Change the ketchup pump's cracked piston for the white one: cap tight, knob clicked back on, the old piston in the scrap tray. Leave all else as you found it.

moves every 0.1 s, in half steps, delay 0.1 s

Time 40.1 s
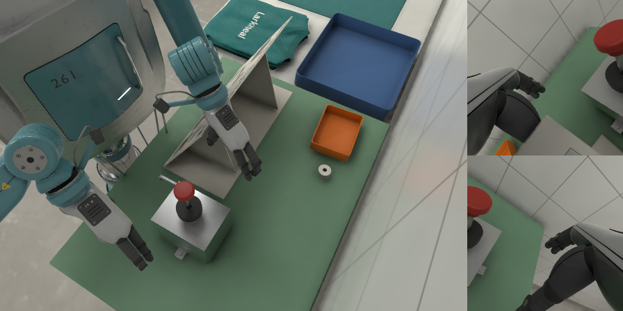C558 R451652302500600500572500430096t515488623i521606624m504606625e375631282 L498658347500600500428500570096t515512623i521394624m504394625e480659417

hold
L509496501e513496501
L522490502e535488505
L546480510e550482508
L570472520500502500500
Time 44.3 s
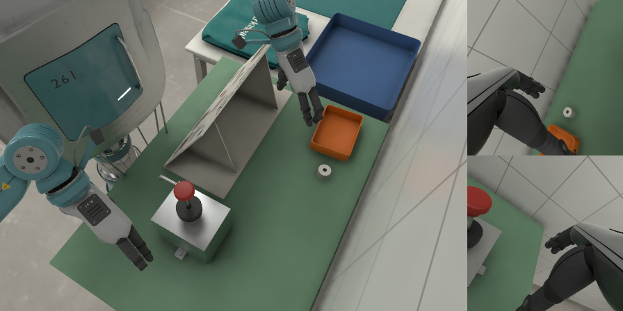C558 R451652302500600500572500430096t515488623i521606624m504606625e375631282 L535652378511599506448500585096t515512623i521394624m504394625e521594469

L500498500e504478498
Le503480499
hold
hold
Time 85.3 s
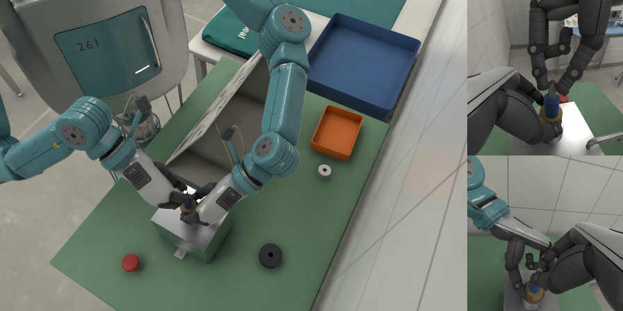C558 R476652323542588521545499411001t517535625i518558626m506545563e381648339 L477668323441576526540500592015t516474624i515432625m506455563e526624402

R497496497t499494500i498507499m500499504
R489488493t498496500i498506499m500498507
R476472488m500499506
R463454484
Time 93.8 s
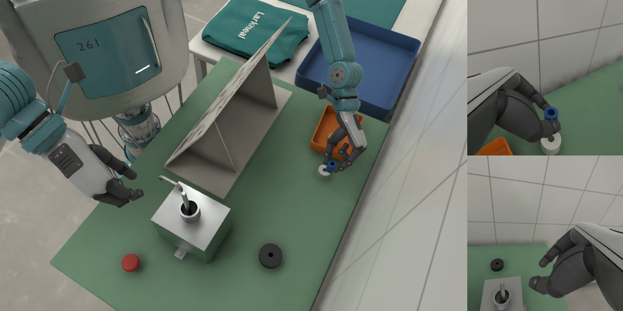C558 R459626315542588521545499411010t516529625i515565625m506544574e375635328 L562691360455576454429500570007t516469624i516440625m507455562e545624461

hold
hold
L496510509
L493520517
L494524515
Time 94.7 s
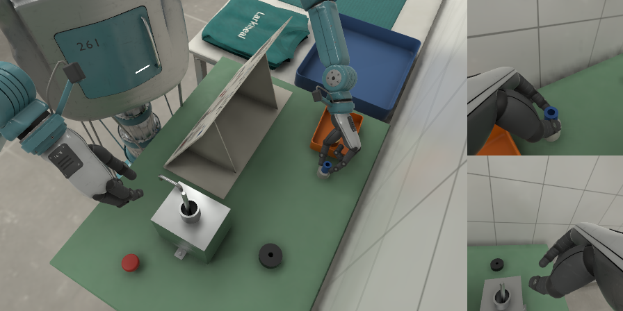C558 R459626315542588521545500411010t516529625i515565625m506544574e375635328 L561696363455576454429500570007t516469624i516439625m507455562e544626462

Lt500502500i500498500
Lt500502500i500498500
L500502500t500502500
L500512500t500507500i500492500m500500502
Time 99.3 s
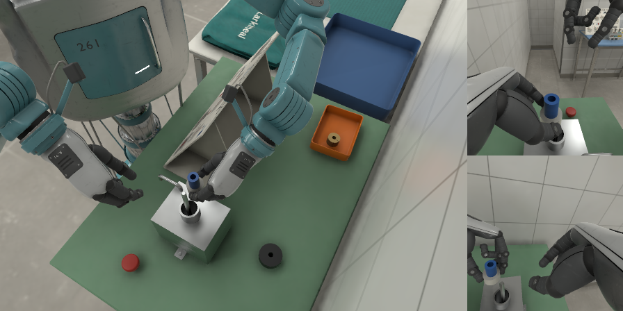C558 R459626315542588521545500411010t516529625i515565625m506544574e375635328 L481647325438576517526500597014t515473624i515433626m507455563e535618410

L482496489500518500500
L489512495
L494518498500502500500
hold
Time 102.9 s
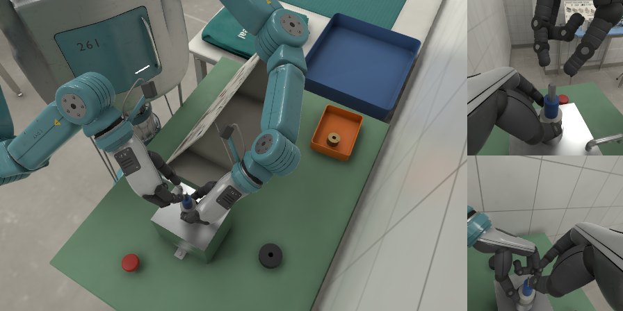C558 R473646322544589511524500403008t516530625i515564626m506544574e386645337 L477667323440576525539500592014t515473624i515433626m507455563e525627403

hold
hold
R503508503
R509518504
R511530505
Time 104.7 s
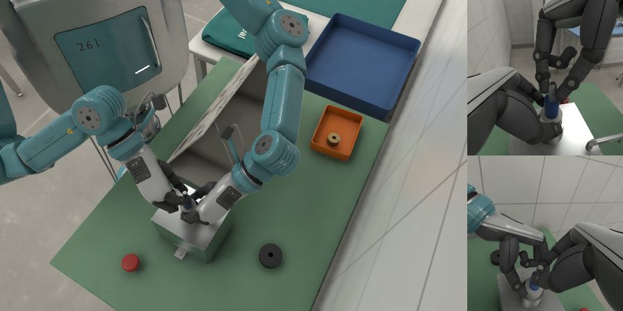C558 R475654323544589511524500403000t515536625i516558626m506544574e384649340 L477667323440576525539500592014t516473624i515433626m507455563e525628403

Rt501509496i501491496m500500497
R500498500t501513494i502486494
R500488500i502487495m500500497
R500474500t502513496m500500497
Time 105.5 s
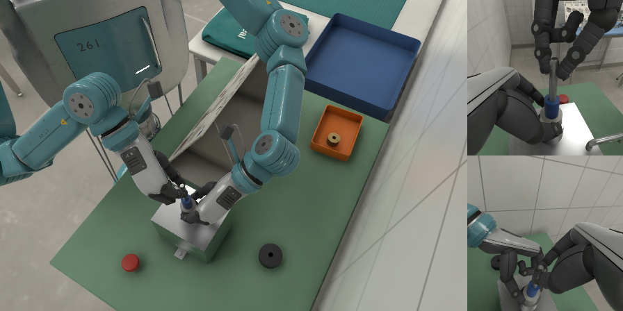C558 R475645323544589511524500403000t515537624i516556625m506544568e387645337 L477667323440576525539500592014t516473624i515433626m507455563e525628403

R500452500e512462478
R500464500e507470483
R500482500m500500497e503480488
R500494500
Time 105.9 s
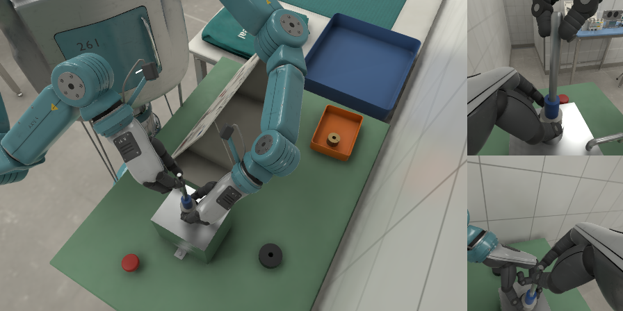C558 R475636323544589511524500403000t515537624i516556625m507544566e389636332 L477667323440576525539500592014t516473624i515433626m507455563e525628403

hold
Rm500501498
hold
Lt500492498i501508498
L500500500t499500500i500501500
Lt500501500i500499500
Lt500501500i500498500
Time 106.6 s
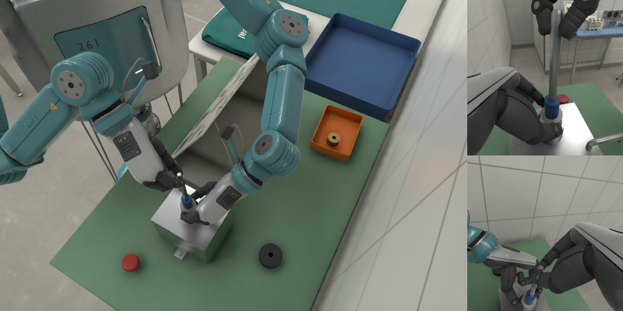C558 R475636323544589511524500403000t515537624i516556625m507545563e389636331 L477667323440576525539500592017t515475625i515432626m507455563e525627403

R500504500 L504492499i500499500
R500516500 L514480493t500501500i500499500
R498538499 L531468485499498498500t500507500i500494500m500501503
R498558499 L549462480498492493500t500508500i500492500m500500506
R500566500 L562466477497486487500m500502507
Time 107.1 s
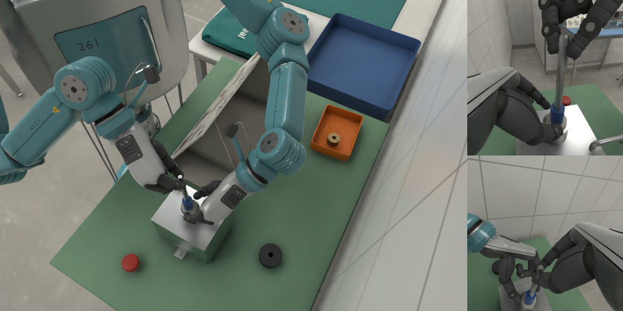C558 R475639323544589511524500403000t515537624i516556625m507545562e388638332 L480664321441577525539500592019t516477625i515429626m507456563e526625402

R499560502 L566478476497478481500m499500506e525464509
R500546500 L566490478496472476500m499500505e529466516
R500530500 L563494479494472474500m500499504
R500516500t501507498i501494498 L561494479494472474500
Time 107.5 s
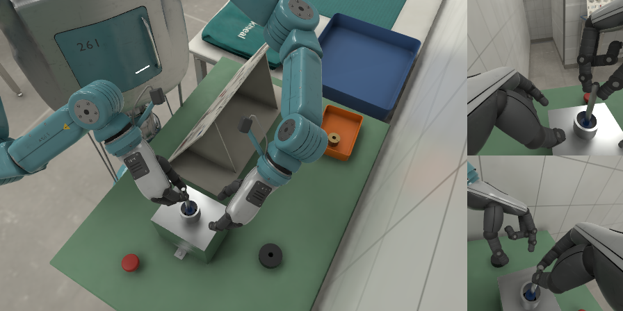C558 R475652323544589511524500403000t515537624i516556625m507545562e384644336 L494659316448584515525498597029t516483624i515422626m506457571e530618404

R500508500t500499500i500499500 L562496477494472476500
Ri500501500 L553498481493476480500
R500500500t500498500i500501500 L538498487496484484500
Rt500498500i500502500 L523496492498490491500
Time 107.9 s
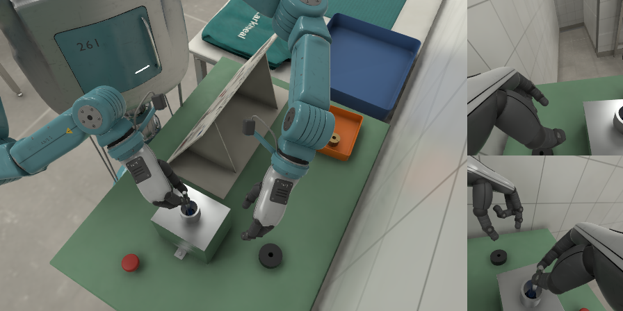C558 R475654323544589511524500403001t514535624i516558626m507545562e383645336 L507659312462592503505499600029t516484624i515422626m507456574e534614406

Rt500498500i499503500 L509498496499496496500
R494496498t500495500i499506500m500499504
R488488497t501496500
R474474495m500499508
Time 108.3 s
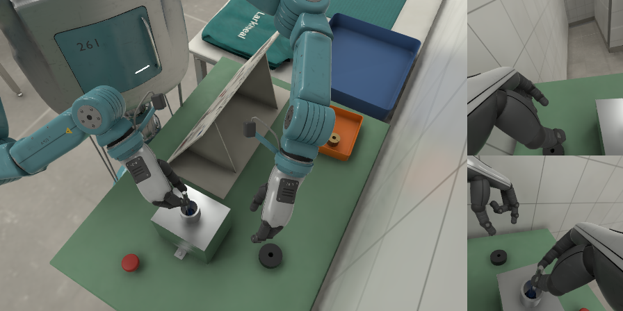C558 R475654323544589511524500403005t514533624i515561626m507545563e382645336 L510658311466594500501500600029t516484624i515422626m507456574e534613407

R461456492m500500505e476480479 L500500500
R451438489m500500504
R452426487m500500502
R455424490m500500502
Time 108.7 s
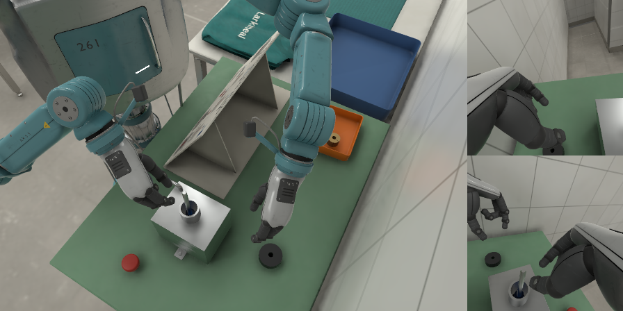C558 R468645322544589511524500403009t515530624i515565626m507544570e378641333 L510658311466594500501500600029t516484624i515422626m507456574e534613407

R457428491m499500502
R465440493m499500502e489464479
R475458493m500500502e489466480
R486476496m500500502e491476487
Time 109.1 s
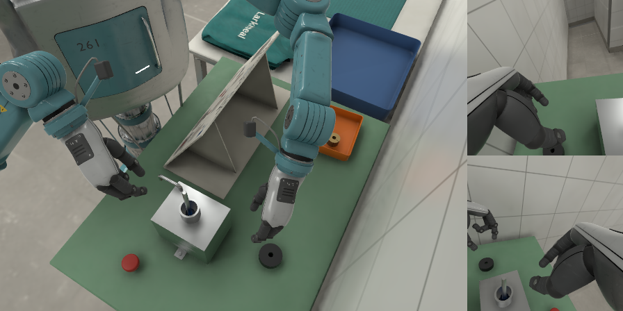C558 R459630319544589511524500403009t515530624i515565626m506544572e376634328 L510658311466594500501500600029t516484624i515422626m507456574e534613407

hold
hold
hold
R500500500 Le502488499
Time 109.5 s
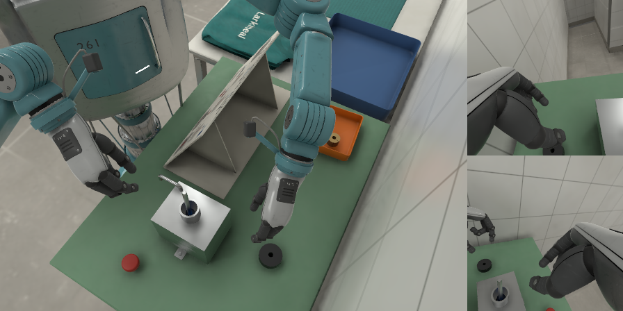C558 R457627319544589511524500403009t515530624i515565626m506544574e375631326 L510658311466594500501500600029t516484624i515422626m507456574e534613407

Le504476499
Le505468497
L500500500e503466495
Le503466497
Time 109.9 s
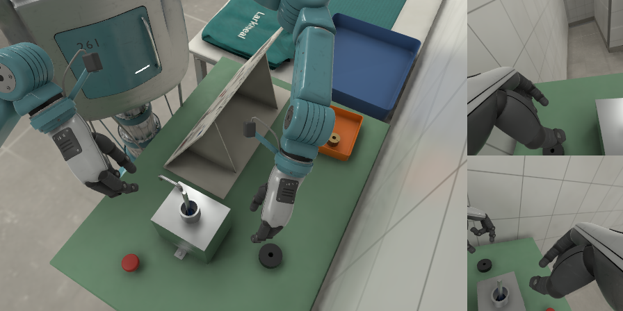C558 R457627319544589511524500403009t515530624i515565626m506544574e375631326 L510658311466594501501500600029t516484624i515422626m507456574e535609406

Le501472496
hold
L500500500
hold
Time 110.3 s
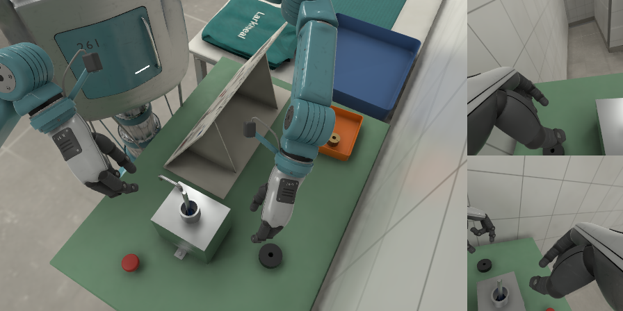C558 R457627319544589511524500403009t515530624i515565626m506544574e375631326 L510658311466594500501500600029t516484624i515422626m507456574e535603406

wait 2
Lt499505501i501494501m499500508
Lt499515501i504483501m498493528
Lt500523500i506479500m499466547
Lt500523498i506482499m500443542
Li506487497m500452524
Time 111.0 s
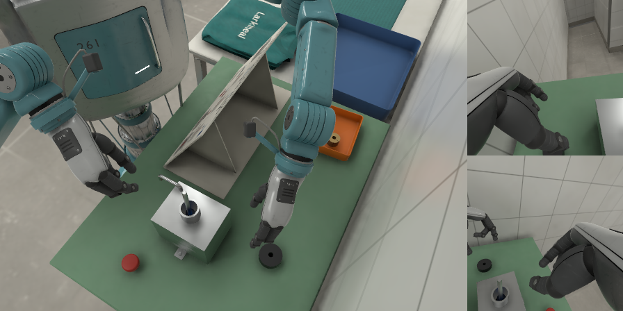C558 R457627319544589511524500403009t515530624i515565626m506544574e375631326 L510658311466594501501500600053t515497626i518407627m505450603e535603406

Lt500507498m502469504
Lm501485499
hold
Li500496499
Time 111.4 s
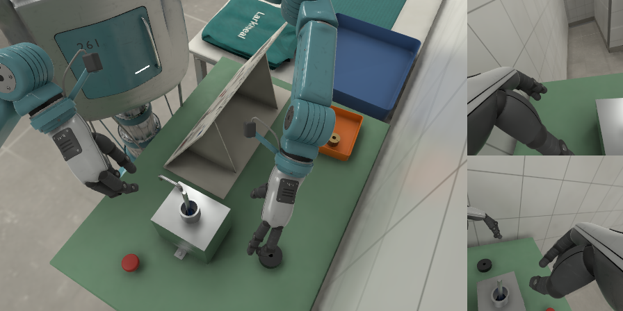C558 R457627319544589511524500403009t515530624i515565626m506544574e375631326 L510658311466594501501500600096t515512623i524398625m506398625e535603406

hold
hold
Rt500499500i500501500
Rt500492502i500509502m500500508
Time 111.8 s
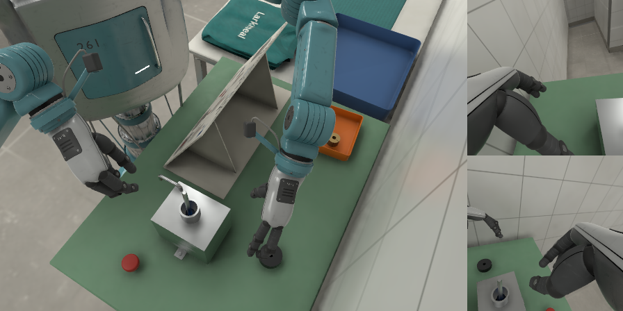C558 R457627319544589511524500403009t515530624i515565626m506544574e375631326 L510658311466594501501500600096t515512623i524394624m506394625e535603406

Rt500478502i501523502m499506527
Rt500467501i503532500m498531546
Rt500466497i507530497m499552542
Ri506520496m501556523
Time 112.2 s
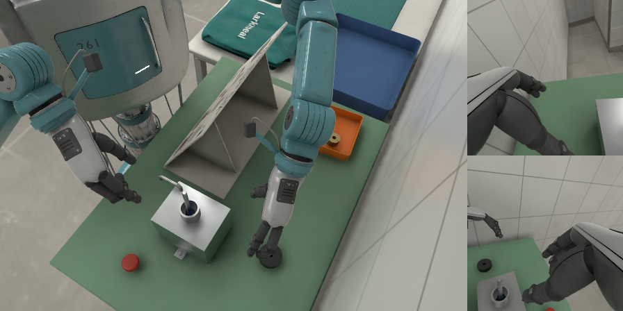C558 R457627319544589511524500403055t515505626i517592628m505558612e375631326 L510658311466594501501500600096t515512623i524394624m506394625e535603406

Rm501536506
Ri503505499m501517500
hold
hold
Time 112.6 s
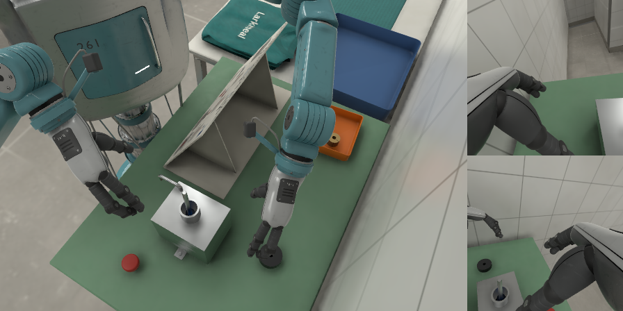C558 R457627319544589511524500403096t515488623i523605625m506605626e375631326 L510658311466594501501500600096t515512623i524394624m506394625e535603406

hold
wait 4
R493508494499496502500t500507501i500492501m500497499 L507504498501496496500t500492501i500506501m500503500
R487520486497490503500t500513501i500487501m500492499 L516510494502492492500t500487501i500512501m500509500
R476538475494482507500t500515501i500485501m501489500 L526520488501488488500t500492501i500513501m500512500
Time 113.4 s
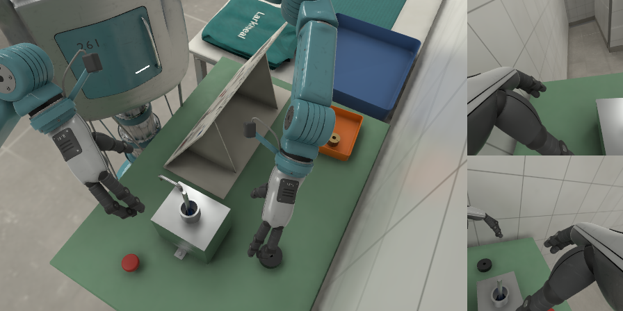C558 R457628319543590511525500403096t515489623i524604624m506605626e374632326 L510659311467594501500500600096t515511623i524395625m506394625e535603406

R465552466491474510500t500512500i500487500m501487500 L533530486503482482500t500494500i500505500m500512500
R460558463489470510500t500506500i500494500m500487500 L535544486504478478500t500496500i500503500m500505500
R461562461489468510500t500506500i500495500m500490500 L531556485502476478500m500501500
R462564463491468512500i500497500m500495500 L521574489502478478500t500487501i500508500m500505500e476508475
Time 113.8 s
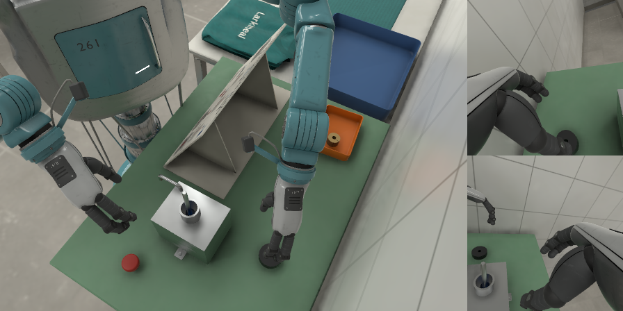C558 R450638312536593512541496409068t515505624i524587625m507590625e361635328 L517665308478597499488498599078t515500624i524407625m506407625e533602403

R465566466491468512500t500505500m500499500 L512588495504480478500t500499500i500501500m500502500e469516469
R472568474489468512500t501512500i500494500m500497500 L503592497503480480500
R478570480489468512500t500502500i500498500m500498500 L498586499503482482500
R485568486489468512500t500498500i500501500m500499500 L498564499502486486500
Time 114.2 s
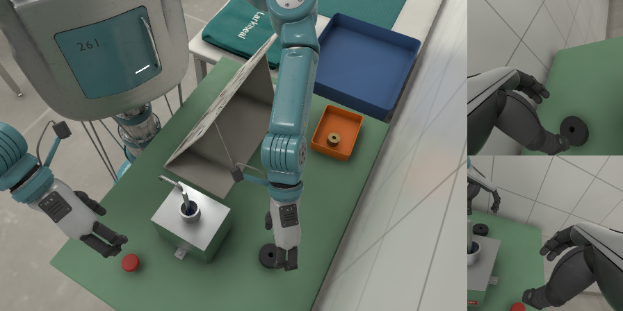C558 R443652305525596512562494421058t515511624i524584625m507585625e349636331 L521682307493600500473498596070t515495625i524410626m506409625e527606397

R490568489491468510500 L500542500501492490500
R495570495491468512500i500502500 L498520499499496496500
R499570498489468512500
R502572501489468512500
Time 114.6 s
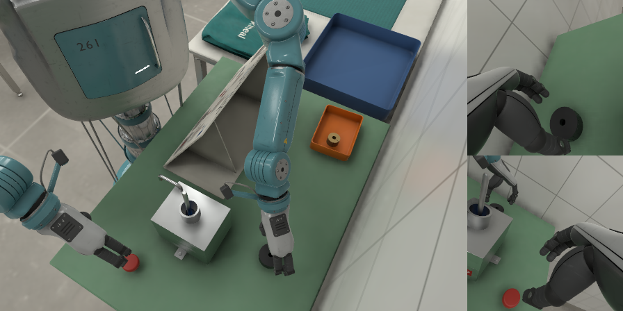C558 R440667303514599510579495438059t515510624i524584625m507584625e346637333 L521692307500600500466500594073t515497624i524409625m506409625e523611394

R503572503489468512500
R503570503489470510500
R502566501491472510500
R500550500494478509500
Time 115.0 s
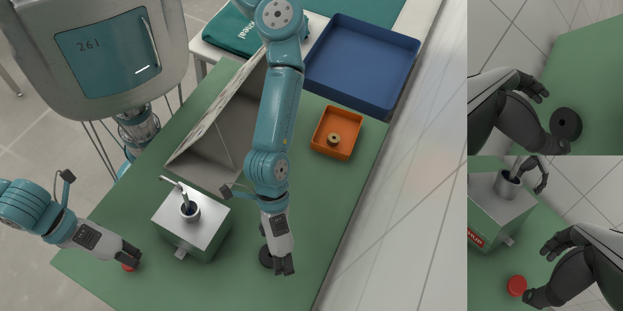C558 R440682303504600504591498459059t515510624i524584625m507584625e348640335 L521692306500600500466500594073t515497624i524409625m506409625e523611394

R502532501495486505500
R502514501498492501500
hold
hold
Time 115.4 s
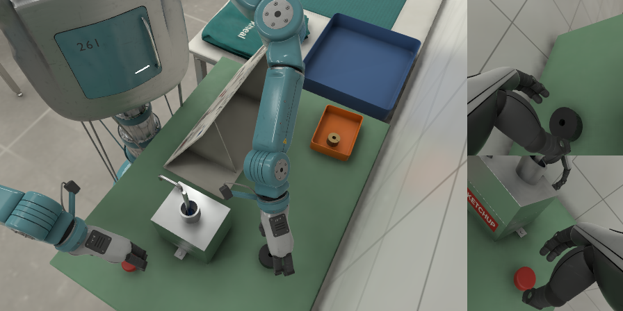C558 R440689303500600500595500470059t515510624i524584625m507584625e350641335 L521692306500600500466500594073t515497624i524409625m506409625e523611394

hold
R498512499 L501512502
R498526499t500502500i500498500m500498500 L501524502t500498500i500502500m500502500
R499540502t500505500i500497500 L499538502t500496500
R499544502t500502500i500498500 L500544500t501488500i500505500m500506499
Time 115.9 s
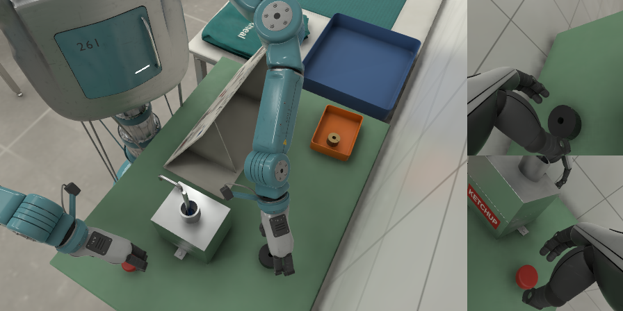C558 R440692303500600500595500470059t515510624i524584625m506584625e350642335 L521694307500600500466500594073t515497624i524409625m506409625e523613394

R500538500t500504500i500498500m500498500 L499540502t500496500m500504500
R500528500t501514499i500492500m500492499 L500528500t500492500i500504500m500504500
R500518500t500504500i500495500m500495500 L500516500t501482498i499511500m500510499
Rt500507500i500491500m500492500 L500508500t500496500i500504500m501504500
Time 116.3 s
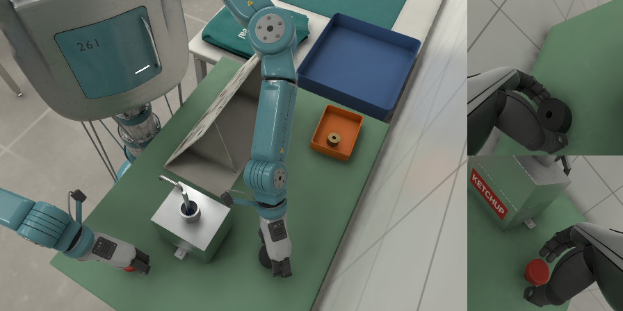C558 R440700303500600500595500470049t515516624i524580625m506580625e351645337 L521702307500600500466500594060t515489624i524414625m506414625e519619393

Rt499507500i500489500m500489500 Lt500497500i500507500m501508500
R500500500t500504500i500498500m500498500 Lt500491499m500505500
Rt501518495i499492498m500493497 Lt502475495i499512499m499511498
Rt503532489i498487496m499488495 Lt503461488i498517497m499516496
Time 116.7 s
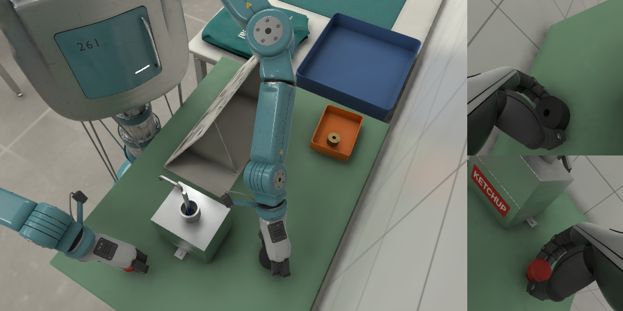C558 R440701303500600500595500470034t515522625i524571626m506571625e351645337 L521703307500600500466500594049t515484624i524420626m507420625e519619393

Rt504536486i498482495m499483494
Rt504535486i498480494m499482494 Lt503461487i498520496m500519495
Ri498479494m500481494
hold
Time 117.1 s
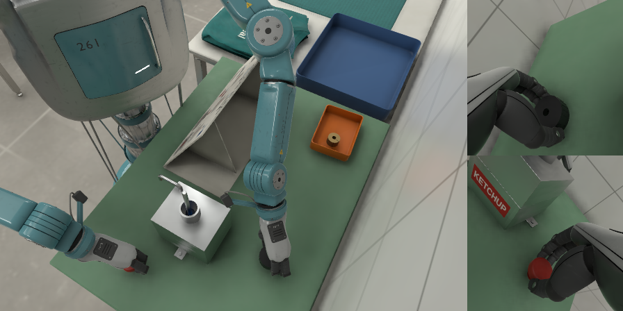C558 R440701303500600500595500470030t515526624i524572625m506572625e351645337 L521703307500600500466500594046t515481624i524420626m506420625e519619393

hold
R500490500 L500486500500496500500e505484497
R500476500 L500466500500490500500e511470497
R500452500i497482495m499483494 L501436498500482500500e518452501
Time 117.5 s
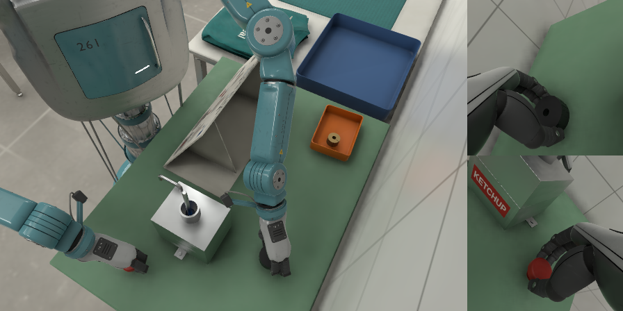C558 R440700303500600500595500470030t515525624i525570625m507571625e351645337 L521702307500600500465500594046t515481624i524420626m506420625e519618393

R500434500 L500412500500476500500e522440502
R500426500t504533487 L500398500500472500500
R500428500 L502394501502470499500
R500446500 L500394500502470501500
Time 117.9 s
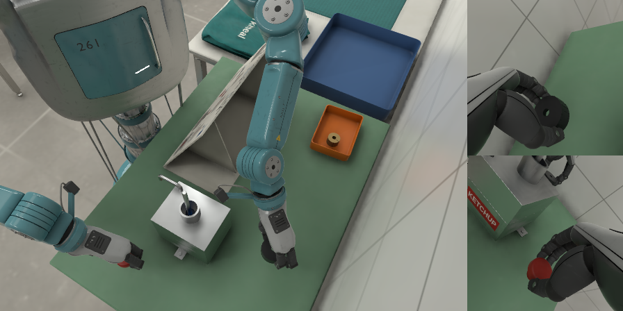C558 R440688303500600500595500470030t515525624i524571625m506571625e349641335 L521686307500600499450501587046t515481624i524420626m506420625e524607394

R500464500 L498392499502470501500e499436498
R500484500 L496394501502470501500e491436494
L491396502502468501500e486442492
R500500500 L478408507500466500500t505462486i498520496e481448493
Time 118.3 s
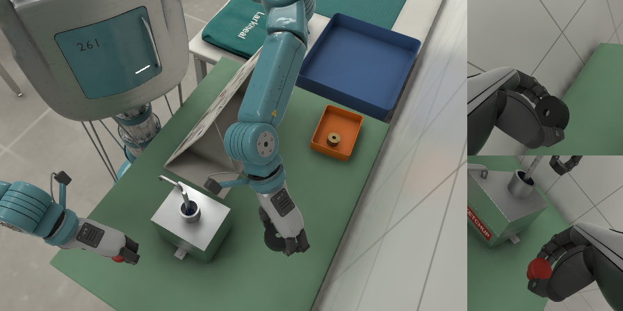C558 R440679303500600500595500470030t516525624i524571625m506571625e349638333 L521663307500600500432500574046t515481624i524420626m506420625e524594393

L459422514501466498500
L438444523502466499500
L422466529502464501500
L409482532502464501500
